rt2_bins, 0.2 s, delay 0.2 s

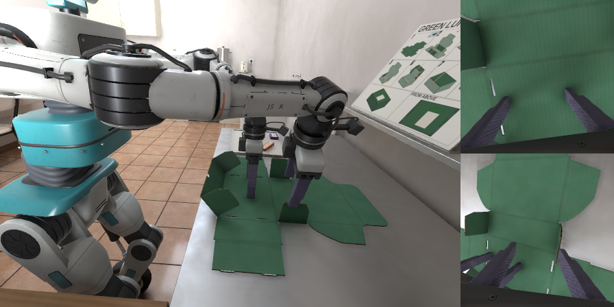R 626 -106 101, 2 40 -92, -2 -92 -40, 79. L 533 38 15, 1 0 -100, -1 -100 0, 105. Camera 480 -612 398, -2 92 -39, 100 5 5

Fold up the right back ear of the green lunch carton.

0 128 143 117 128 128 128 96 128 128 128 128 128 128 46
